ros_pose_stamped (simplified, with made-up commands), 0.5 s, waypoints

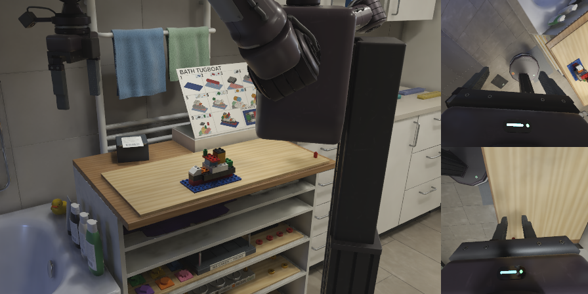R 90 -542 131, 0 0 -100, 72 -69 0, 30. L 470 208 424, 0 0 -100, 0 -100 0, 110. Base. Camera 29 937 618, 19 -92 -35, -98 -21 1
right_pose: {position: {x: 0.0896, y: -0.5421, z: 0.1311}, orientation: {x: -0.920, y: -0.393, z: -0.001, w: 0.002}}
right_gripper: {position: 0.0304}
left_pose: {position: {x: 0.4699, y: 0.2079, z: 0.4239}, orientation: {x: -1.000, y: 0.000, z: 0.001, w: 0.001}}
left_gripper: {position: 0.1100}
base: {forward: 0.0000, left: 0.0000, turn_left: 0.000}

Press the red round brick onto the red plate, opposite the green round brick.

right_pose: {position: {x: -0.0266, y: -0.6374, z: 0.0677}, orientation: {x: -0.920, y: -0.393, z: 0.000, w: 0.001}}
left_pose: {position: {x: 0.4698, y: 0.2076, z: 0.4243}, orientation: {x: -1.000, y: 0.000, z: 0.001, w: 0.001}}
